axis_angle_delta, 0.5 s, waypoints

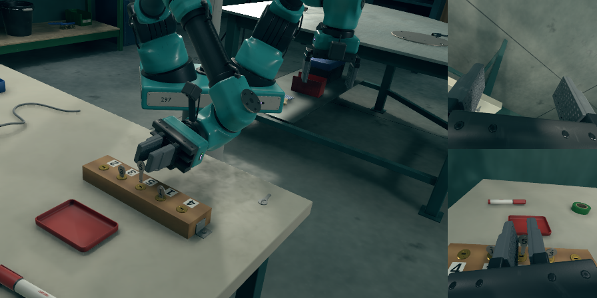R 809 -254 937, 69 -73 1, -70 -66 26, 16. L 551 169 1007, 0 0 -100, 27 96 0, 94. Camera 1447 -294 1289, -86 23 -45, 20 97 12

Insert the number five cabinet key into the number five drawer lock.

right position: 0.1 0.0 -0.9; rotation: 0.45 0.89 0.00 0.7; gripper: 0.9
